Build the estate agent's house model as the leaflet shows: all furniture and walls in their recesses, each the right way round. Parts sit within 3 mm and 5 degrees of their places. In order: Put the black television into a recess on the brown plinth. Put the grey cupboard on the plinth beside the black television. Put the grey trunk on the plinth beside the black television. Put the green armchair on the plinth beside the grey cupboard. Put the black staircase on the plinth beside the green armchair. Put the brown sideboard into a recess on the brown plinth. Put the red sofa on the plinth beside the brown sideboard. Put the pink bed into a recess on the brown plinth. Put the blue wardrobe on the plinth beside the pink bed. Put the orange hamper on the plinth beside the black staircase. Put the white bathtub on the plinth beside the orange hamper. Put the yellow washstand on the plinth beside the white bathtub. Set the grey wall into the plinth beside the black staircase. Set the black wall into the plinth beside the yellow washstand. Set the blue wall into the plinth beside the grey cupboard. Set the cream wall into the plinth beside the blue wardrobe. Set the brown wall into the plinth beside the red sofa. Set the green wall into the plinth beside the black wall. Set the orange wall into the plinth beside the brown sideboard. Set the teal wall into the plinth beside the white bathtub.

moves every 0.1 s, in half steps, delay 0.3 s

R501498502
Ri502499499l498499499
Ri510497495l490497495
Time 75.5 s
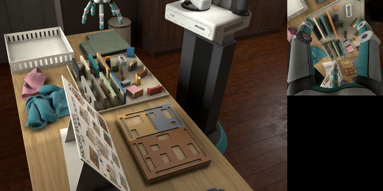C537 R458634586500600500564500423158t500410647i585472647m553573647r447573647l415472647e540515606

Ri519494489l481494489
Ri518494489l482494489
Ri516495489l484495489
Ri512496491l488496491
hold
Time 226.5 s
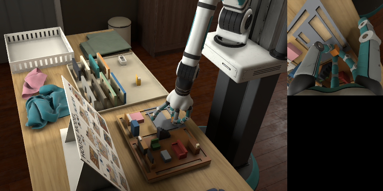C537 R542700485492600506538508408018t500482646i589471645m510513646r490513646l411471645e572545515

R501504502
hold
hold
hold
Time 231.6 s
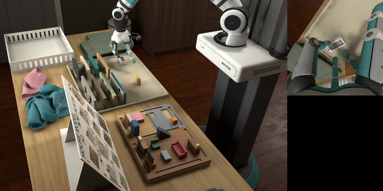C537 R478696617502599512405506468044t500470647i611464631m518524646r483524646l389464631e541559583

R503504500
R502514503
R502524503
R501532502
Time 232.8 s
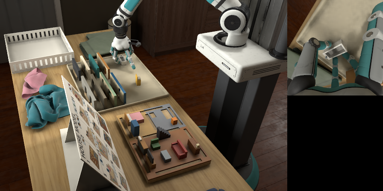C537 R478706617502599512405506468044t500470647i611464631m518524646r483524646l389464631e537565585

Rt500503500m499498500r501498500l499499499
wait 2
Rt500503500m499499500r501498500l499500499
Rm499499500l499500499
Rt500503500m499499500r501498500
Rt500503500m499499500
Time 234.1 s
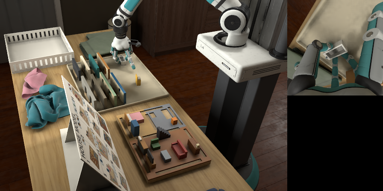C537 R478706617502599512405506468034t500477648i611464631m515521646r485521647l389464631e537565585

R502490499t500503500
R505478496m499498500
R510452487t500503500
R516432472
R525426450
R536438426500498500500
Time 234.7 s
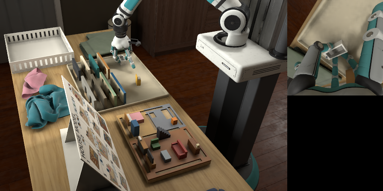C537 R478702617502599512405506468033t500478649i611464630m515521647r485521647l389464631e540561583

R547460407
R553482395499498498500
R553494390499498498500
R555498388499498498500
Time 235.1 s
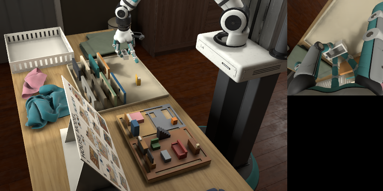C537 R484688604501599512406505467033t500478649i612464630m515521647r485521647l389464631e549549574

R556500387
R556500387498498501500
R555500388498496501500
R555498388
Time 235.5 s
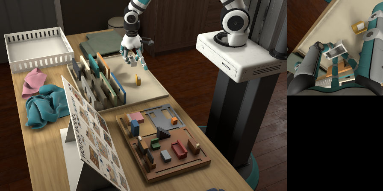C537 R496687580502599512406506466033t500478649i612464630m515521647r485521647l389464631e555542562

R555498388497498500500
R555500388
R553500390497498500500
R553500390
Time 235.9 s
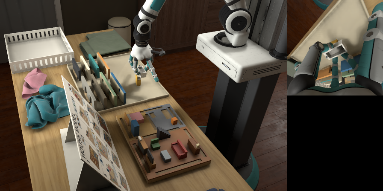C537 R508687555501599513407505464033t500478649i612464630m515521647r485521647l389464631e562538551

R555500388497498500500
R553502390
R551514394498498497500
R547528402498498497500
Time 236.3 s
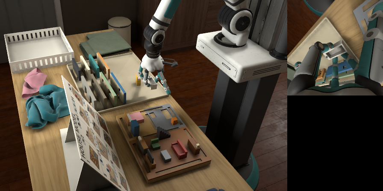C537 R520687530500599512407505463033t500478649i612464630m515521647r485521647l389464631e568537541

R538538419497498500500
R529542439
R517532466
R506518485
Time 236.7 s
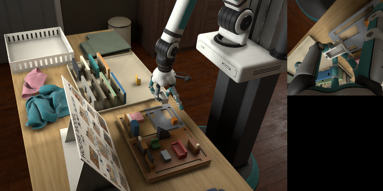C537 R531692508501599512408505462033t500478649i612464630m515521647r485521647l389464631e568540528

R503506495
hold
hold
hold
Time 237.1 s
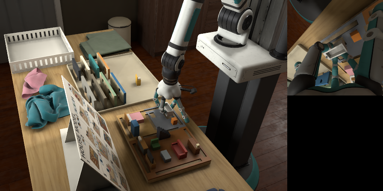C537 R534698501500599512408505461033t500478649i612464630m515521647r485521647l389464631e566543523

hold
R500498503
R499500506
hold
hold
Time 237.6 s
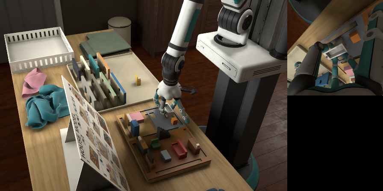C537 R534698501501599511408505461033t500478649i612464630m515521647r485521647l389464631e566543523

hold
R500500503500500497500
R500502503501500494500
R500504503499500493500
hold
